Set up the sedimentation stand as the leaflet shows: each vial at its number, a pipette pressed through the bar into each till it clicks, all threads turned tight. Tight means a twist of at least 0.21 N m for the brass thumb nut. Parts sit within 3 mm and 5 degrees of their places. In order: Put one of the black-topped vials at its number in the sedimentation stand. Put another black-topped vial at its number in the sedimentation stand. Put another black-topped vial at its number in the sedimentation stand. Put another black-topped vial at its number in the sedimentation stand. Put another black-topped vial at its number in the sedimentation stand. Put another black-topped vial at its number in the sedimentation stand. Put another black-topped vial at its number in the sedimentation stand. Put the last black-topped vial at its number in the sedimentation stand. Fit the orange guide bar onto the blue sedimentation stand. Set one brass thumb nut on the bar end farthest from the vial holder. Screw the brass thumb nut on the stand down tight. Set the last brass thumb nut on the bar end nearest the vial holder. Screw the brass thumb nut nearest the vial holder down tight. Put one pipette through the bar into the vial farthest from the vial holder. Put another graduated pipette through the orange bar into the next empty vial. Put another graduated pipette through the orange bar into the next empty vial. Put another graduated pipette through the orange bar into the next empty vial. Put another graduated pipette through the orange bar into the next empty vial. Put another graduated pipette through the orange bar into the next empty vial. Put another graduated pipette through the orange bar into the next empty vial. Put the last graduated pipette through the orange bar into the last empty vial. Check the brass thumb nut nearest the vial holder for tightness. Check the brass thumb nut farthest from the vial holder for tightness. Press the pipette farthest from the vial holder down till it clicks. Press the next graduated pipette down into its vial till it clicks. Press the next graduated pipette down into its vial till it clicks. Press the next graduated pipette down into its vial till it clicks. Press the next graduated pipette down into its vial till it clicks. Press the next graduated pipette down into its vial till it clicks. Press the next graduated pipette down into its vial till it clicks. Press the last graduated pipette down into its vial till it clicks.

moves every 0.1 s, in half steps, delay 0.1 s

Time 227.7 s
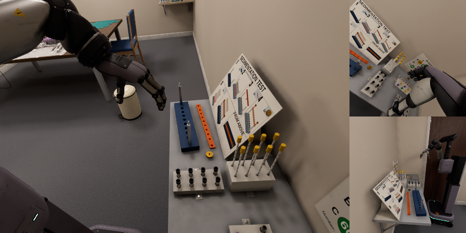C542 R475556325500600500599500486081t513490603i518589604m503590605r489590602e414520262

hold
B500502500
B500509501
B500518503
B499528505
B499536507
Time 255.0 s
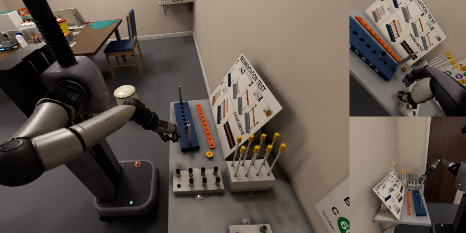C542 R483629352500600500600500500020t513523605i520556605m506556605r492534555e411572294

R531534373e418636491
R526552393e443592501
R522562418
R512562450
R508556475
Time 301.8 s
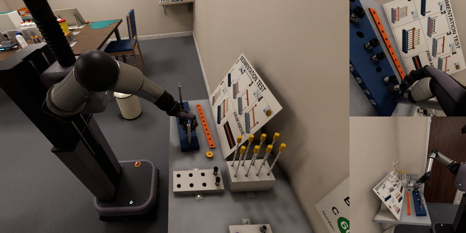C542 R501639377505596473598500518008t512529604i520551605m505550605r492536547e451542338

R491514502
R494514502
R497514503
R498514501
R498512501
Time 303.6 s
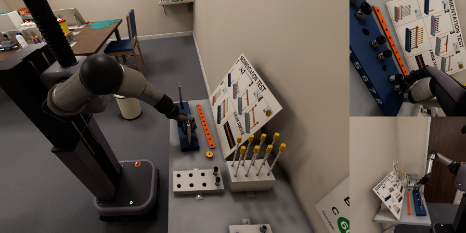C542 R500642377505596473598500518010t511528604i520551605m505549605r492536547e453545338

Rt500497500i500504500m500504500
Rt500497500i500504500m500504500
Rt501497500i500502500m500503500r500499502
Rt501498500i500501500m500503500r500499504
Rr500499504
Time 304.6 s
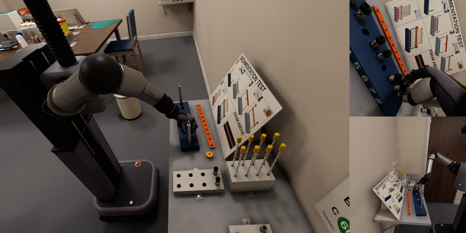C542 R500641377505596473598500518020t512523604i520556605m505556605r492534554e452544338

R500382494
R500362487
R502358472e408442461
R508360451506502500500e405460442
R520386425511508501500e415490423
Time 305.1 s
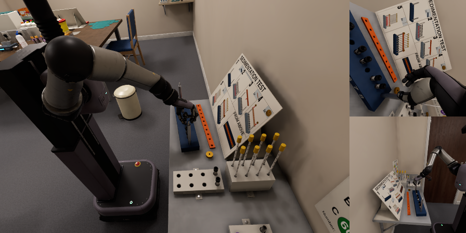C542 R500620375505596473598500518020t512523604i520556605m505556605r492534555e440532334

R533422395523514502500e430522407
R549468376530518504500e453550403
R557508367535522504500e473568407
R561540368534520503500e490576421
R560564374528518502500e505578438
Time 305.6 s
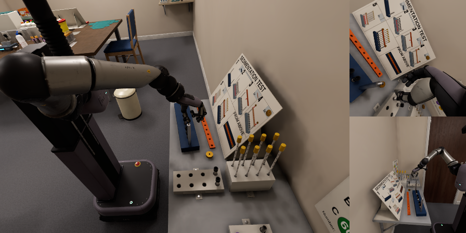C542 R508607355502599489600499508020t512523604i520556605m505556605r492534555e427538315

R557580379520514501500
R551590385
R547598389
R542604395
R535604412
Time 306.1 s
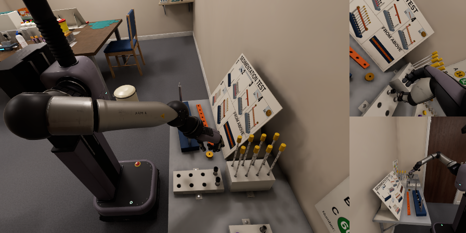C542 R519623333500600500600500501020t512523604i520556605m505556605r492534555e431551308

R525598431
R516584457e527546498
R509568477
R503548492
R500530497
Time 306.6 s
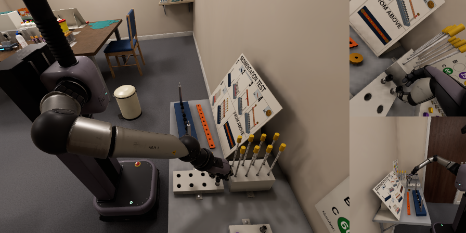C542 R523640322500600500600500501020t512523604i520556605m505556605r492534555e436559308

hold
hold
hold
hold
hold
hold
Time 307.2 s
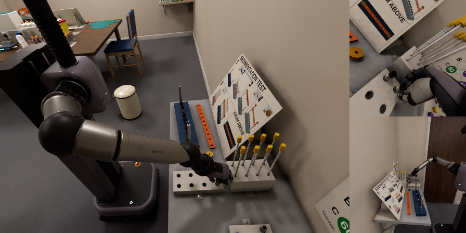C542 R523643321500600500600500501020t512523604i520556605m505556605r492534555e437560308

R498496504
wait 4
Rt501505500i500495500m500496500
hold
Ri500495500m500496500
Rt500504500i500495500m500496500
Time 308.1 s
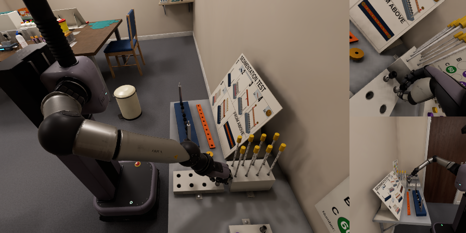C542 R523643322500600500600500501014t513526604i520552605m505553605r492534555e437560308

Rt500499500i500499500m500496500
Rm500496500
Rt500504499i500497499m500500499
Rt501511497i499495498m500499499r500500499
Rt501510498r500500497
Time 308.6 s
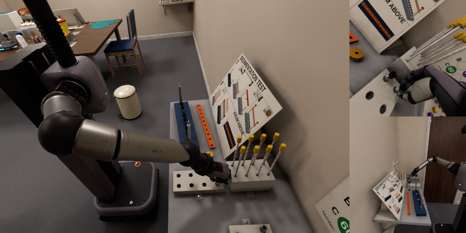C542 R523642322500600500600500501012t513526605i520550606m505550605r492534555e437560308

Rt501509498i499495499m500497499
R498488501i499495499
R498470501t501508497m500496498r500500498
R498444504r500500498
R495422510r500500498
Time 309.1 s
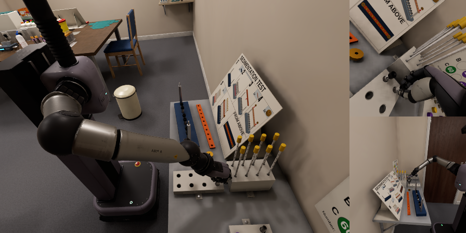C542 R523641321500600500600500501009t512528604i520549606m505551605r492534552e436559308

R489404528
R482392553r500500498e467456499
R475394585e474448509
R472402611
R470420631t502509498i499495498r500501498
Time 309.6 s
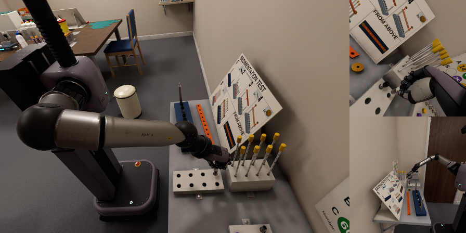C542 R521623329500600500600500501009t512528604i520549606m505551605r492534549e430550308

R470434642t502510497i499494498
R470448650t502511497m500495498e516438558
R470456652t502512496i499493498r500501499e522444565
R467466655e527448572
R466470656e530450580
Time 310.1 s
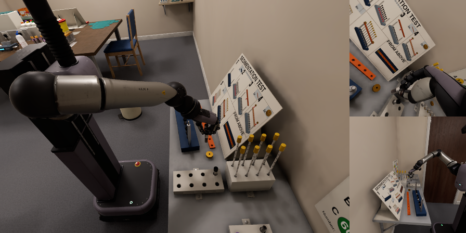C542 R515611356500600500600500501008t512529604i520549606m506551605r492536547e433538320

R464476658e530452587
R464482658e531458592
R461488657
R457494656
R453508654
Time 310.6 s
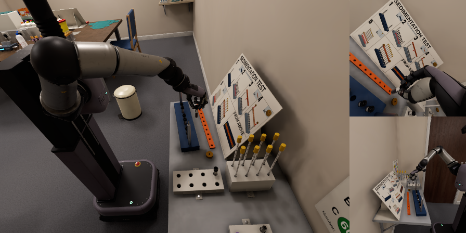C542 R510607382500600499600500501008t512529604i520549606m506551605r492536547e438531333

R448524651e530484611
R447552635
R449584610
R456608575
R467620544e546540571
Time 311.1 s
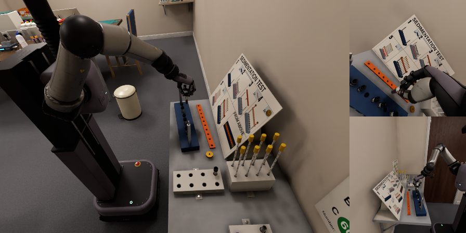C542 R500615411500600499600500501008t512529604i520549606m506551605r492536547e445529358

R477612520
R488592508
R494564502
hold
hold
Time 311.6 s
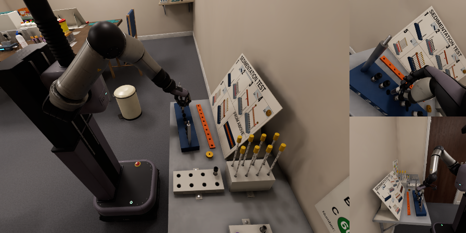C542 R496634414500600500600500501008t512529604i520549606m506551605r492536547e452536366

R498504501
hold
Rt503512496i498493497
hold
hold
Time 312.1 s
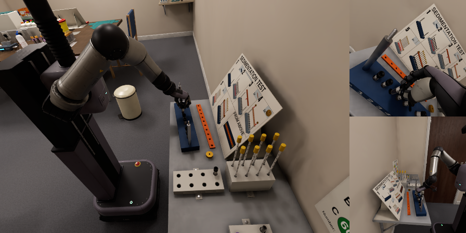C542 R496635414500600500600500501008t513529604i520549606m506551605r492536547e452537366

hold
R501502502
R504504505
R504510505
R503512503
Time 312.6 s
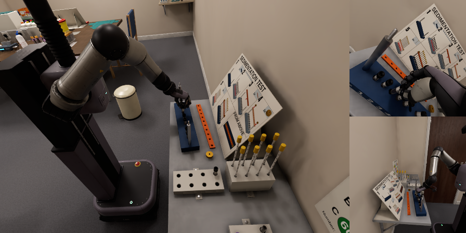C542 R497635415500600500600500501008t513529604i520549605m506550605r492536547e453537366

R501514502
R500514500
R497516500
R496516498
R494516500
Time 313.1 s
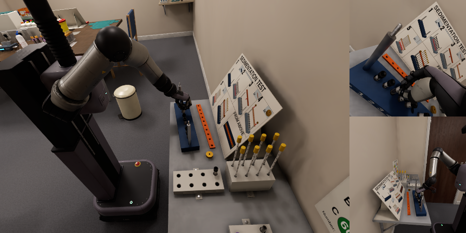C542 R497638415500600500600500501008t513529604i520549605m506550605r492536547e454539367

R494516500
R496514501
R497514500
R498514501
hold
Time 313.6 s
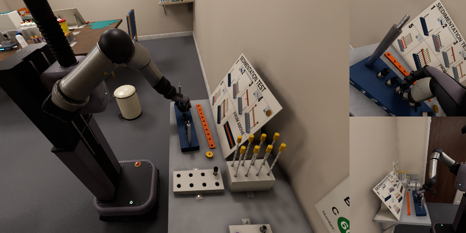C542 R496641415500600500600500501008t513529604i520549605m506550605r492536547e455541368

hold
hold
Rt501510497i499494498
Rt501504499i500497499m500498499
Rt500499500i500501500m500501500
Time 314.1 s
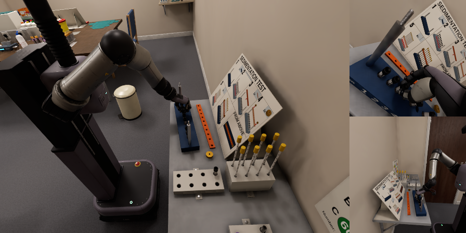C542 R496642415500600500600500501009t513528604i520549605m506550605r492536547e456541368

Rt500498500i500502500m500502500
Rt500497500i499503500m500503500
Rt500496500i500504500m500504500
hold
Ri500504500r500499504
Rr500498505
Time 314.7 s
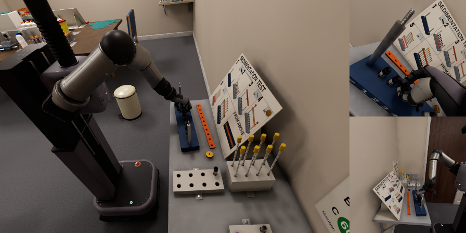C542 R496642415500600500600500501018t513524604i520554605m506555605r492536547e456541368

R499484498i500502500r500498506
R500462497r500499505
R511438480r500500504
R523420456m500501501
R542416427
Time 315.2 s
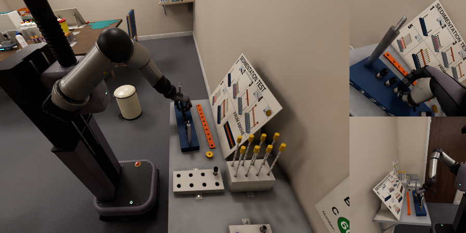C542 R497637413500600500600500501020t513523604i520556605m506556605r492534555e453537365

R554418403
R561430384
R563440374e466486400
R562454367e471498399
R558466363e473508402
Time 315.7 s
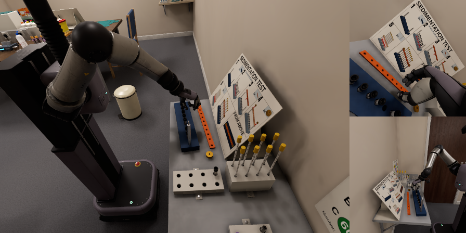C542 R508623394500600500600500501021t513523604i520556605m506557606r492534555e446531348

R553480356e474516406
R548492353e475524410
R541504351
R537514350
R532524351
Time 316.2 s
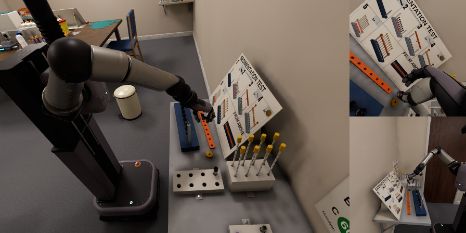C542 R517620367500600500600500501021t513523604i520556605m506557606r492534555e441536330

R526536353e484552424
R520552358
R514568366
R508578390
R503580421
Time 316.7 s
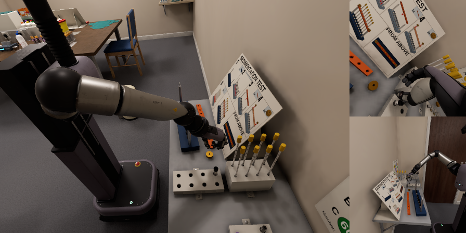C542 R522629340500600500600500501021t513523604i520556605m506557606r492534555e439546318

R502572453
R499562477e520534496
R499542493
R499524498
hold
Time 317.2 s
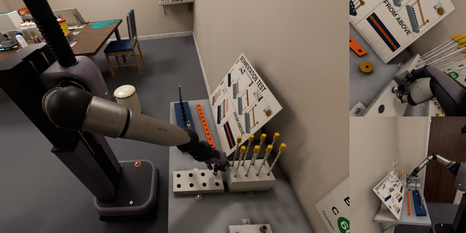C542 R523641332500600500600500501021t513523604i520556605m506557606r492534555e442552316

hold
hold
Rt500502500i500497500m500497500
Rt500505500i500495500m500494500
Ri500495500
Rt500504500i500494500m500494500
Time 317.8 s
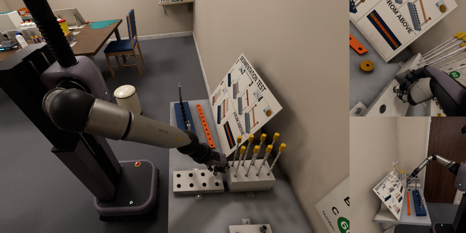C542 R523642331500600500600500501015t513526604i520553606m506553606r492534555e443552316

Rt500504500i500494500m500494500
Rt500499500i500499500m500494500
Rt500505499i500498499m499498499
Rt501511496i499497498m499497497r500500498
Ri499496498
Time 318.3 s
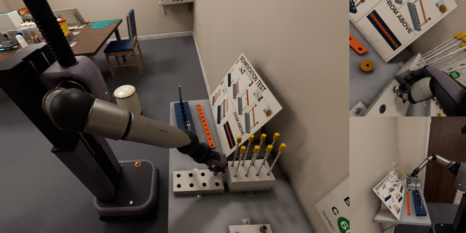C542 R523642331500600500600500501010t513526605i520550606m505548606r492534555e443552316

R498484501t501511497i499495499m500496498r500500497
R497466503i499493498
R498442504t500509498r500500498
R496426511r500500498
R492412531
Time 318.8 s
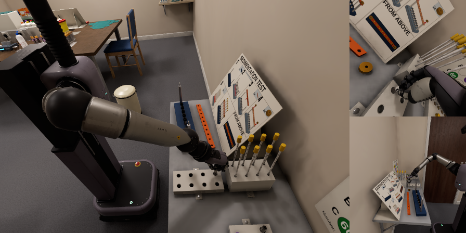C542 R523638331500600500600500501009t513528604i520550606m505549605r492534552e440550316

R484404558i499494498r500500498
R477406586e473442524
R471414610t501510497r500501498
R467424621
R466434629
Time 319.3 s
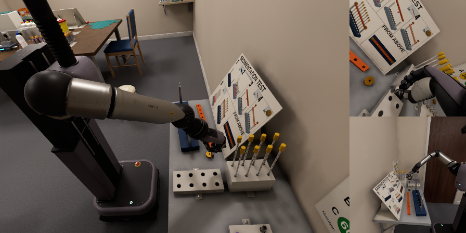C542 R520621344500600500600500501008t512528605i520550606m506549605r492535549e435539321

R465442634t502511497r500501498e495446562
R462450636t502512496i499493498m499495498e499450567
R457462637t502513495i498492497m499494497e502454570
R451476640e504456578
R445498635t502512496i498491497m500496498e507462584
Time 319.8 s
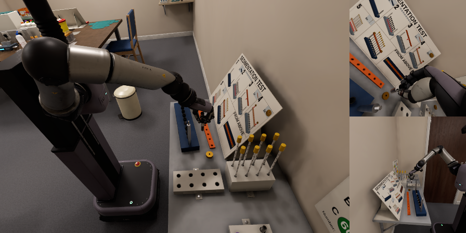C542 R513611369500600500600500501007t513529604i520550606m505547605r492536547e435529334

R437522629e512470590
R437556607e523484585
R440588581e537504574
R452606549e553526552
R467610526t501508498i498492498m500499500
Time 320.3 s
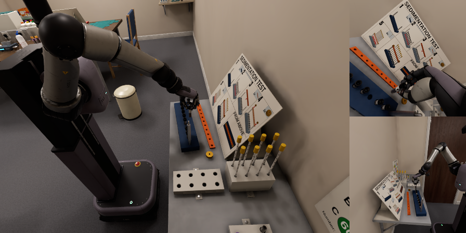C542 R503616389500600499600500501007t513529604i521550606m505547604r492536547e438525347

R478594511
R488574505
R494548502
hold
hold
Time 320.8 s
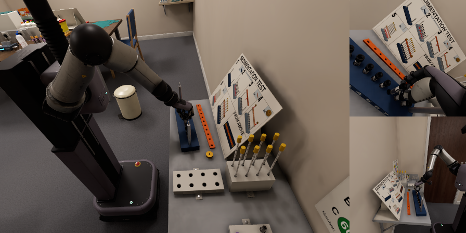C542 R499634392500600500600500501008t512528604i520550606m505548605r492536547e448533351

hold
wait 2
R501500502
R504504505
R504508505
R504512505
